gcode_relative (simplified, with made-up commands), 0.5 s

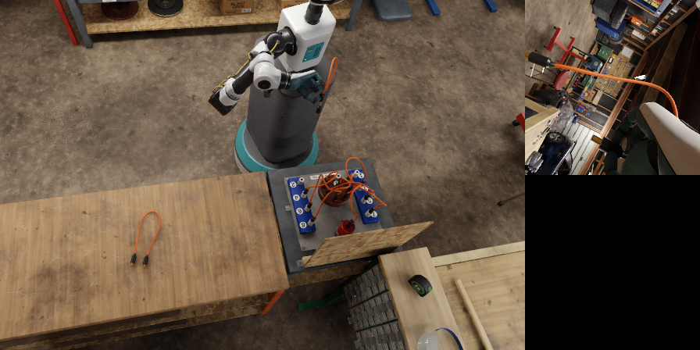R 457 -223 1322, 89 42 -19, -42 91 4, 2, tips 18 35 106, 18 60 107, 6 45 63, -10 43 56, -22 42 51. Base. Camera 1076 -886 2387, -36 28 -89, 44 89 10

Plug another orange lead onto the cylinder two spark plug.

G91 G1 X0.2 Y0.9 Z0.2 A-0.2 B0.0 C0.0 S0.0
M100 (base) 0.0 0.5 0.0
